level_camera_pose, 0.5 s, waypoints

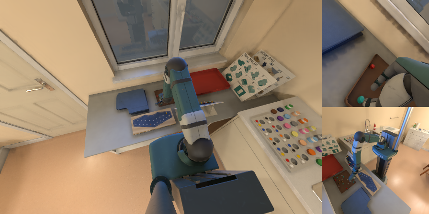R 5 882 578, 0 100 0, -25 0 97, 10, tips 15 29 125, 15 65 126, 6 44 74. Base. Camera 934, 0 86 51, 100 0 0
R501720394500600500475500597010t500500500i500500500m500500500 B500500500

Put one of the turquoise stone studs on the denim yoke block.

R501726394500600500475500597011t500499500i500499500m500499500
